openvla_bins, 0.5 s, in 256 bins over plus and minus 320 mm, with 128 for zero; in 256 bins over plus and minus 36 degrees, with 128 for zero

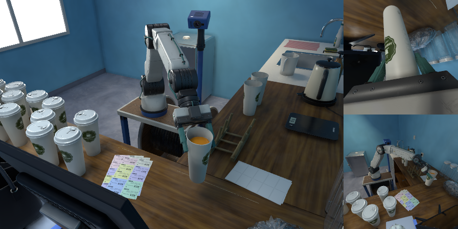R 83 94 773, 19 93 -32, 97 -14 20, 74. Camera 689, -2 -86 -50

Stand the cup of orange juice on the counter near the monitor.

150 155 127 128 120 124 166
